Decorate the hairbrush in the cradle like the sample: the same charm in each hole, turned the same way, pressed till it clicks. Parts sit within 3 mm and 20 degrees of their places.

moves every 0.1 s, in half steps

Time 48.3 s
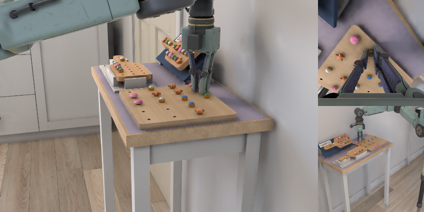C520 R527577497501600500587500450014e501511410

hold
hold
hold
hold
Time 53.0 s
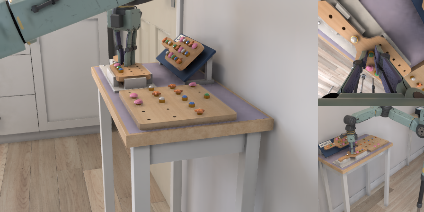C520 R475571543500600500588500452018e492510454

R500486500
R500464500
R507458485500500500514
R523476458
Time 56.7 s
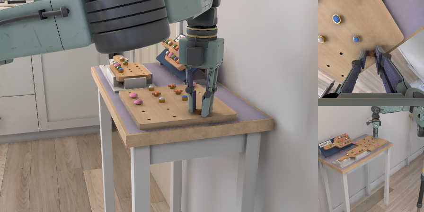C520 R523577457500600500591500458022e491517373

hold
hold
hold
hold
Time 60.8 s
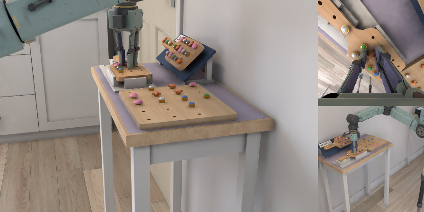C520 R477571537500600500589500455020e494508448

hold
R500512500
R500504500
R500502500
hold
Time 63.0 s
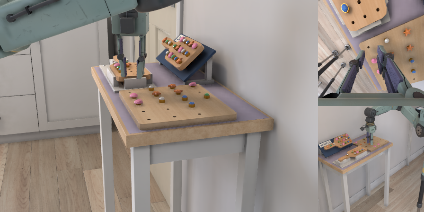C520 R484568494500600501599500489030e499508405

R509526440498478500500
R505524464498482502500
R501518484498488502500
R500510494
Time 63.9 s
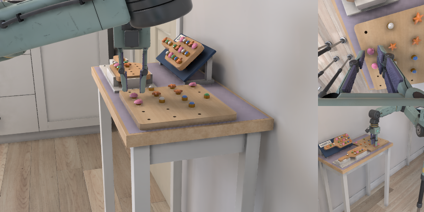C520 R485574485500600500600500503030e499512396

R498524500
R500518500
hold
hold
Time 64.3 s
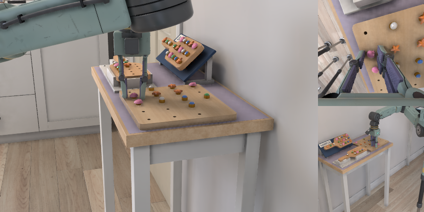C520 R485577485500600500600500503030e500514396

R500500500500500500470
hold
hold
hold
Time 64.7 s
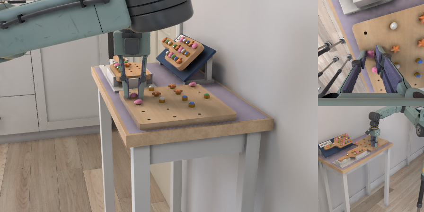C520 R485577485500600500600500503020e500514396

hold
hold
hold
hold
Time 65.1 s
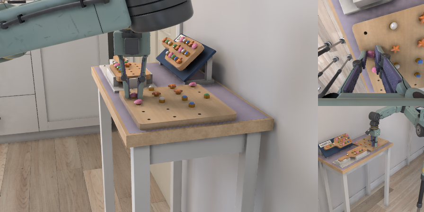C520 R485577485500600500600500503019e500514396

hold
hold
R500478500
R500456502
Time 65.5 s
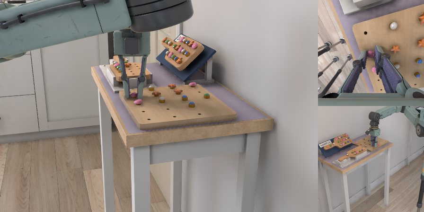C520 R485576485500600500600500503019e499513396

R499438510500506498500
R496438526500512500500
R494448558500516500500
R489466585500520500500
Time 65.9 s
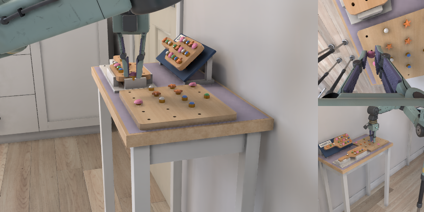C520 R485565489500600500600500497019e499506402

R486486601500520500500
R486496603502520500500
R486500603502520500500e496502602
R486502605502522498500
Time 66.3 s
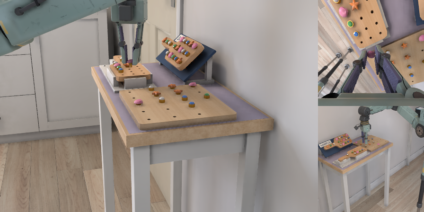C520 R481562512499600499598500481019e498504424

R489502591502522498500
R490500575502520498500
R494500552502516500500
R497502534500512500500
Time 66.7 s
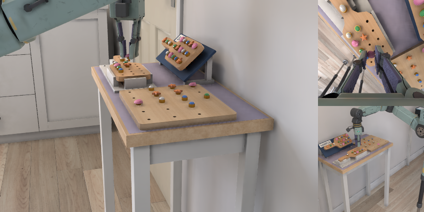C520 R479562528500600500594500467019e496504439

R499502516
hold
R500500500502500498500
hold
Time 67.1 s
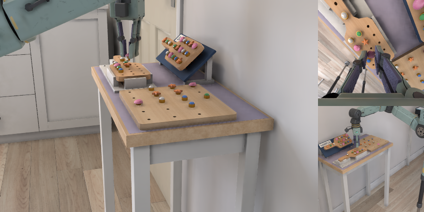C520 R479562530500600500594500465019e495504441

R500500500500500500500
R500504500
R500520500500492500500
R500536500500486500500
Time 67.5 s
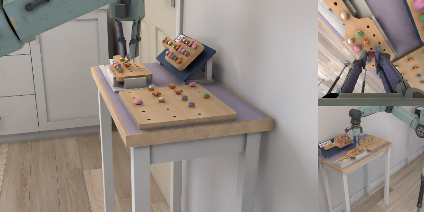C520 R479564530500600500594500467019e495505441

R500534498500488500500
R500526500
R500516500
R500516500
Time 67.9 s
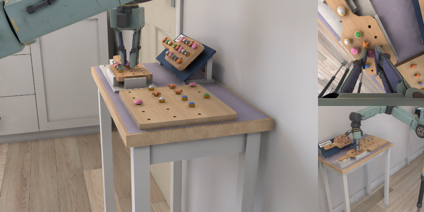C520 R479569530500600500596500472019e496507441

R500522500
R500524500
R500522500
hold
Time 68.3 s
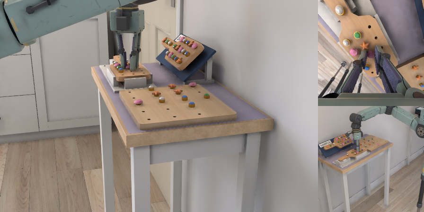C520 R479571530501600501596500471018e497508441

R500512498
R500504498
R500502498
hold
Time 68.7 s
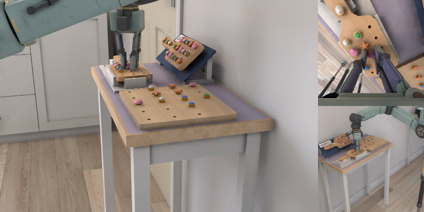C520 R479571530500600501596500472018e497508441

hold
R500502500498500500510
R500502500498500500505
hold
hold
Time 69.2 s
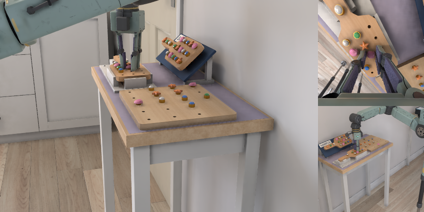C520 R479571530500600500596500471024e496508442

R500488500
R500466500
R505458484
R517474457500502500500
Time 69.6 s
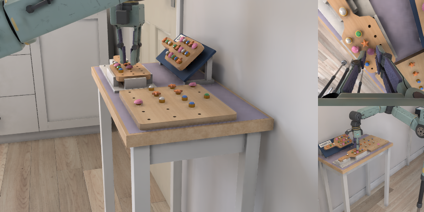C520 R479566529500600500596499472024e496506441

R531490432
R539500417500504502500
R541500409
R539502409500504500500
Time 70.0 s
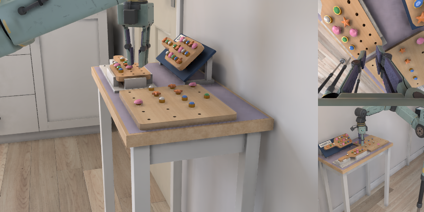C520 R487565513500600500595500469024e499505423

R541504405
R541508405498504500500
R541512407
R541516407498504502500
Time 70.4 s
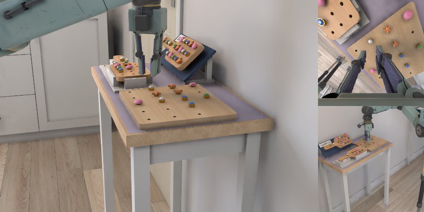C520 R494566496501600500594500467024e498505403

R537520417
R531524430500502500500
R522526450500502500500
R512522471
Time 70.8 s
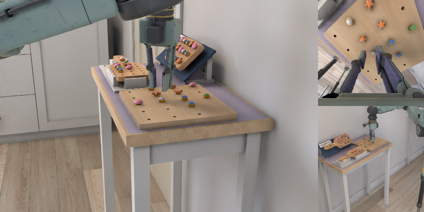C520 R502571479500600501594500465024e496509388

R505516488498502500500
R502508496
hold
hold
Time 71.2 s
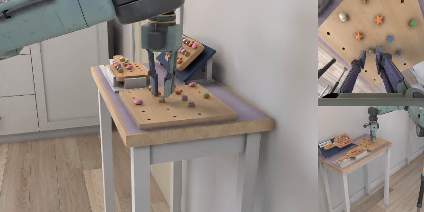C520 R502573477500600500593500464024e496509387

R500512500
R500522498
R500524498
R500516500
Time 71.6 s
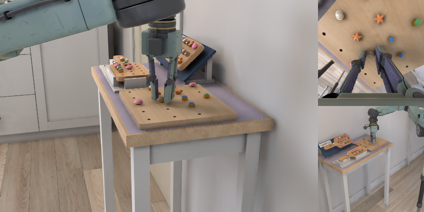C520 R502577477500600500593500464024e496511387

R498510500
hold
R500500500
R502498500500500500476
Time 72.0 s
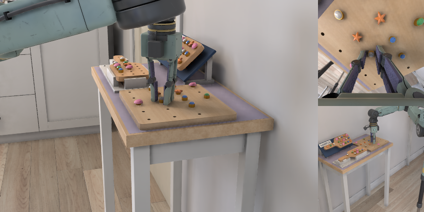C520 R502577477500600500593500464024e496511387

hold
R500500500
hold
hold
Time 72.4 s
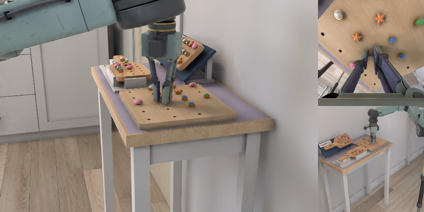C520 R502577477500600500593500464013e496511387

hold
hold
hold
hold
hold
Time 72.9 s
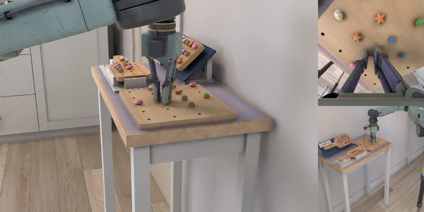C520 R502577477500600500593500464013e496511387

R500480500e500500498
R498456502
R493440515
R485438533
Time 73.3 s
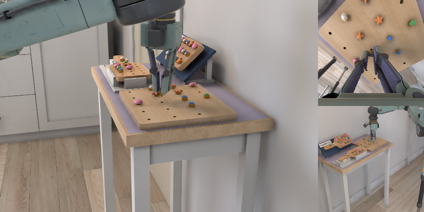C520 R502570478500600500593500464013e496509388

R471454566
R459476589
R452492605
R454498605
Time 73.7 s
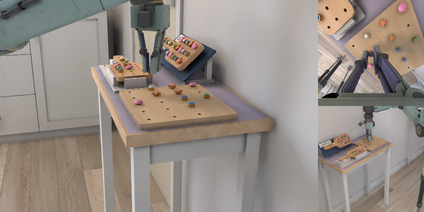C520 R494563495500600499594500465013e498504405

R452502607
R452502603
R457500591
R466500574
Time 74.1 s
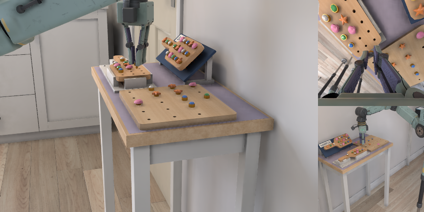C520 R484563516500600499593500465013e498503427

R478500550
R485500533
R493500517
hold
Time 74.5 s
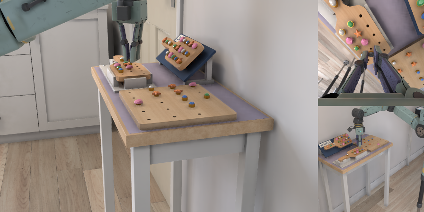C520 R481563524500600500593500465013e497503435

hold
hold
hold
R500514500
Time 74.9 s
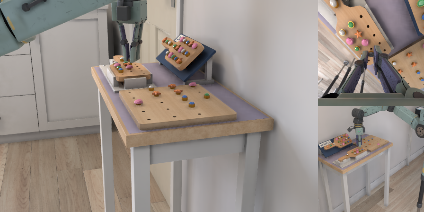C520 R481564524500600500593500465013e497503435

R500526498
R500528498
R500522498
R500516500
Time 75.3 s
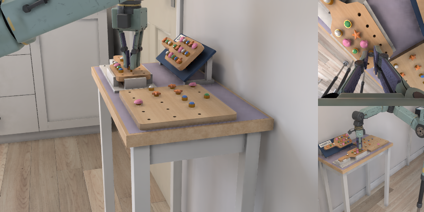C520 R481569523500600500594500465013e497505435

R500516500
R500520500
R500522500
R500522500
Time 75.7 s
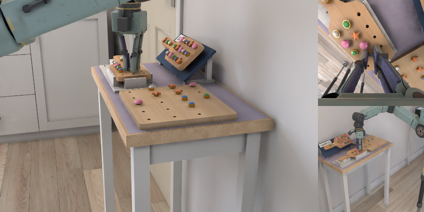C520 R481571524500600500593500464013e498507435

R500518500
R500512500
R500506500
R500504500
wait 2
R500504500500500500510
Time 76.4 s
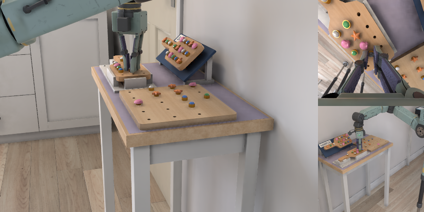C520 R481571524500600500593500464012e498507435

R500504500500500500505
hold
hold
R500486500
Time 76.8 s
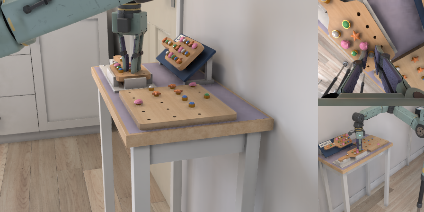C520 R481571524500600500593500464018e498507435

R500464500
R509458485500506500514
R521476458500514500500e511508457
R537496431500524500500e520526429
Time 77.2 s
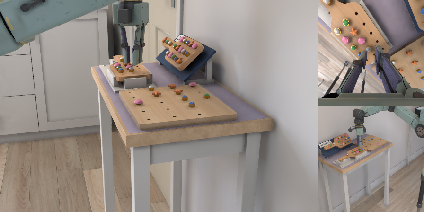C520 R483565520500600500592500460022e498505431

R547506413500530500500e517522411
R549510408500534500500
R547516407500534500500
R545522415498534500500
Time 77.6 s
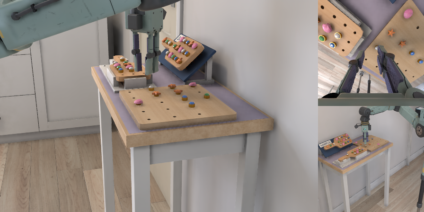C520 R493567501500600501580500440032e500508411

R538524429498536502500
R526524450500530502500
R516524469500524500500
R507518485498514500500
